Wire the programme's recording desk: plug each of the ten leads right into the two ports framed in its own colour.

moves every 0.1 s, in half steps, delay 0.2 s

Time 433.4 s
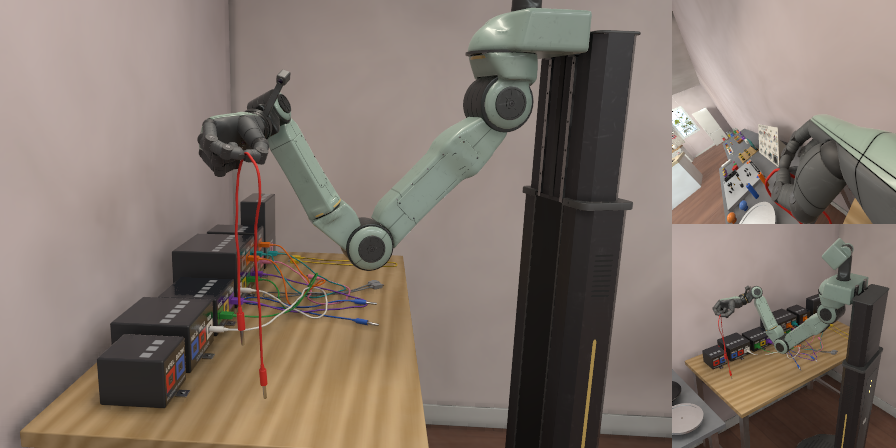C511 R461520477539543419411494454000t524545629i527561630m508554576r487552567e515570549

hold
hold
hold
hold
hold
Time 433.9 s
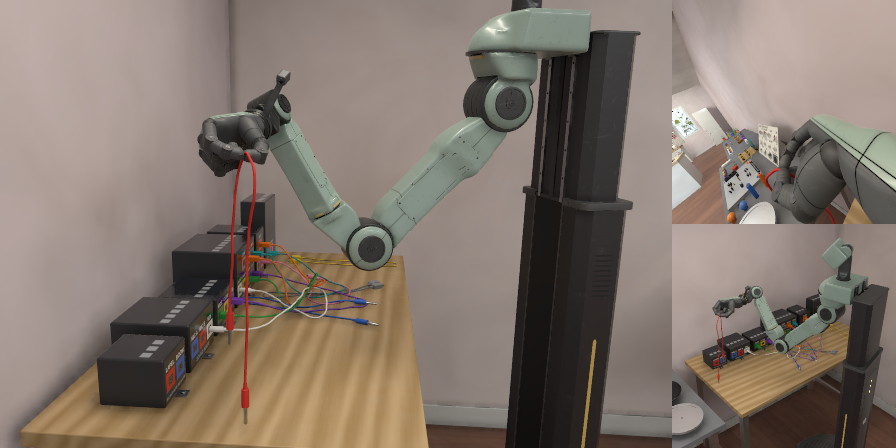C511 R461520477539543419411494454000t524545629i527561630m508554576r487552567e515570549

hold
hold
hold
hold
R500502503
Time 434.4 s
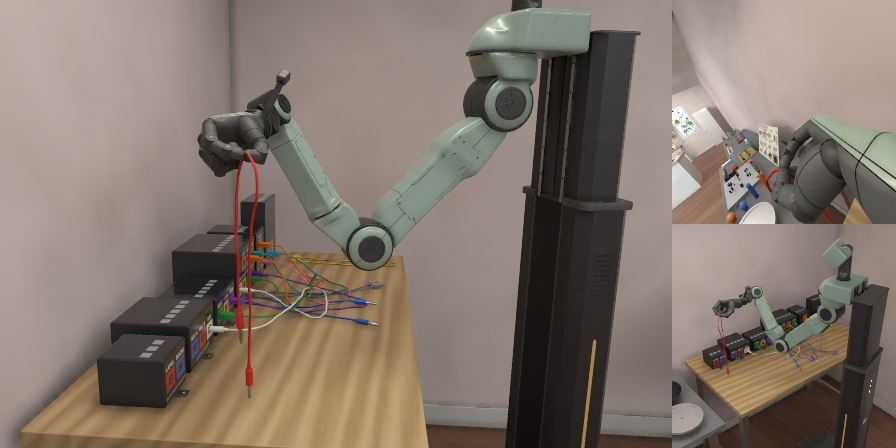C511 R461520477539543419411494454000t524545629i527561630m508554576r487552567e515570549

R501510513501498499500
R504520524504496499500
R506532534506496500500
R506538542508496500500
R506540551511494500500
